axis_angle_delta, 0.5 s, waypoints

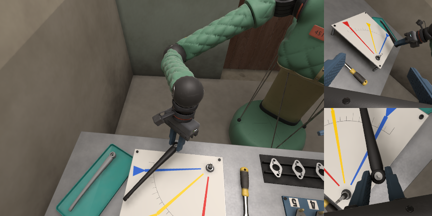R 862 -192 150, 33 7 -94, -8 -99 -10, 25. L 698 156 299, 64 -63 -44, -51 -78 37, 110. Camera 1088 7 749, -41 -45 -79, -69 72 -6

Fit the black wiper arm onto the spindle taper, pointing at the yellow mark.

right position: -5.7 6.1 0.6; rotation: -0.01 0.04 -1.00 5.1; gripper: 0.0
left position: 0.0 0.0 0.0; rotation: 0.39 -0.85 0.37 0.1
